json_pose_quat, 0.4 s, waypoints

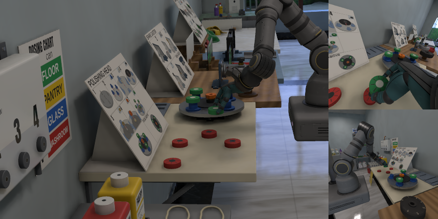R 421 204 93, 55 18 -82, 30 -95 -1, 28, tips 12 10 105, 11 65 105, 5 37 53. Base. Camera 309 1897 581, 16 -95 -27, -99 -15 -6
{"arm": {"position": [0.421, 0.204, 0.093], "rotation": [0.050, -0.942, -0.145, -0.299], "gripper": 0.028, "thumb": [0.012, 0.010, 0.105], "index": [0.011, 0.065, 0.105], "middle": [0.005, 0.037, 0.053]}, "base": [0.000, 0.000, 0.000]}

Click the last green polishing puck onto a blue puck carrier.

{"arm": {"position": [0.408, 0.107, 0.105], "rotation": [0.000, -0.954, 0.011, -0.300], "gripper": 0.013, "thumb": [0.013, 0.046, 0.094], "index": [0.018, 0.029, 0.092]}}
